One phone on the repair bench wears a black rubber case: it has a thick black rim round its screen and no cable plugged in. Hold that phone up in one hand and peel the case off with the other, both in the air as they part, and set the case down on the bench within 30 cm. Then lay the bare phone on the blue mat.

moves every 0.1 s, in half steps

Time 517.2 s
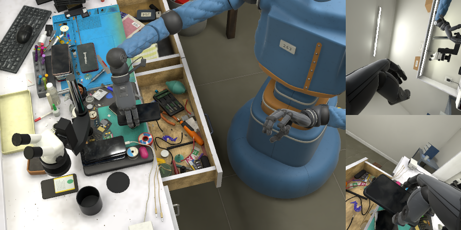C557 R461896510510599497511496401072t516503623i528592624m506592624r487542557e496867593 L575865465432517428550582472021t517470622i525432624m506432623r487460565e680840457

R562470474493508465500 L498512516469498494500t501491498i500504499m500505499r500500499e488518500
R562472476493508465500 L498514516467498493500t500506502i500499501m500499501r500500502e494526501
R562472478493508465500 L500512514467498491500e496520501
R562474476493508465500 L500512516469500492500r500500501e498518502
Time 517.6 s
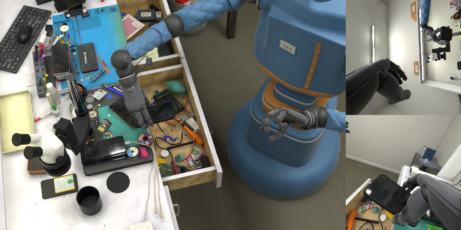C557 R475891504536593491502489401072t516503623i528592624m506592624r487542557e498870592 L574868468434502425555569454027t517474624i526431625m506432624r487460567e678844457

R562476476493510465500 L498514516469500492500t500502500e500522502
R562474476493510465500 L498514514467498493500e496518501
R564474477491508464500 L498512514467498493500e495518503
R564476477491508464500 L498514514467498491500e502518502
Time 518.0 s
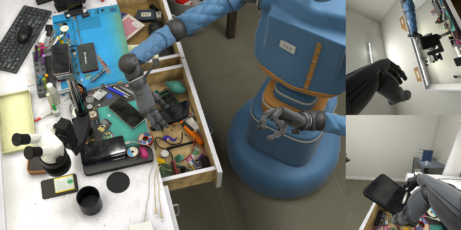C557 R489885498559579483492485402072t516503623i528592624m506592624r487542557e501875591 L573871472435487425560552439028t517475624i526431625m506431624r487460567e678848458

R564476479493508465500 L498512512467498491500e498514502
R562476476493510465500 L498512514469498492500
R562476476493510467500 L498512514469500492500e495510503
R564476479493508467500 L500512514467500493500e503516505
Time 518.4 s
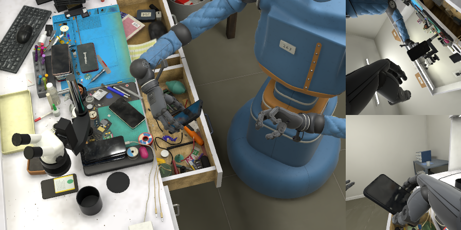C557 R504880493576560474481483403072t516503623i528592624m506592624r487542557e505883592 L572874474434474430563531429028t517475624i526431625m506431624r487460567e677851458

R564476479493508465500 L500514514467498493500
R564478477491508464500 L498514514469498492500
R564478477491508464500e531536498 L498512514469498492500e498508502
R566478477493510465500 L498510514467498491500e506514503
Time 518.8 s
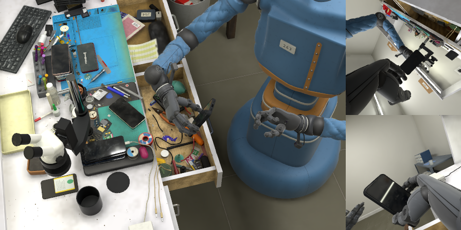C557 R518875487587536466470485406072t516503623i528592624m506592624r487542557e512891592 L571877478433461437566508425028t517475624i526431625m506431624r487460567e677853458

R566478477493510465500t506539494i498478499r500501499 L498512512467498491500e502510502
R566478477493508467500 L498512512469498492500
R566478477493508467500 L498512512469500492500
R566478477493508465500 L498510514467500493500e498504500
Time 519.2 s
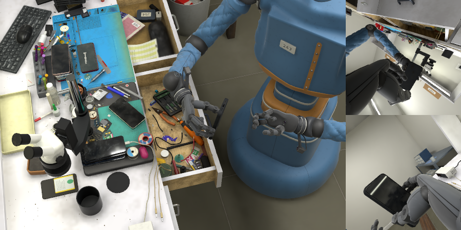C557 R532870482591510459460489409072t517503624i528592624m506592624r486543556e520899591 L570879480431451447566485427028t517475624i526431625m506431624r487460567e677854459

R568478477491508464500 L498510514467498493500e506512503
R568478477491510466500 L498512512469498492500e504508503
R568476477493510467500 L498512512469498492500e496498499
R566480479495508467500 L498510512469498492500
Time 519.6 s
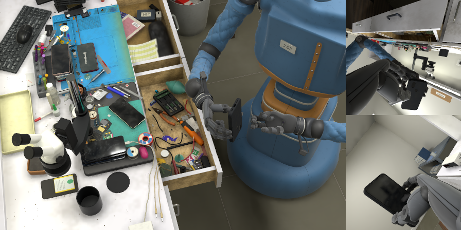C557 R547865476587484453452496412072t518503624i528592624m506592624r486543556e533906589 L569882483428444459566464434028t517475624i526431625m506431624r487460567e677855459

R549482485494506473500 L499506510475498494500
R534486491494504483500 L499504508484500496500
R517492496499502492500 L499502506492500497500
hold
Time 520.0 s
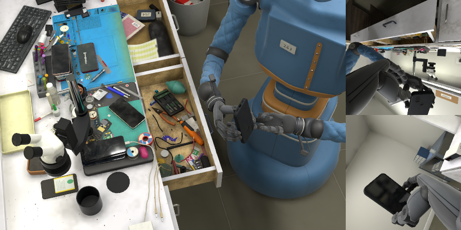C557 R553862474583473451449500414072t518503624i528592624m506592624r486543556e541910587 L569883485427442465565455439028t517475624i526431625m506431624r487460567e677855459

hold
Rt503539494
hold
L502496500
hold
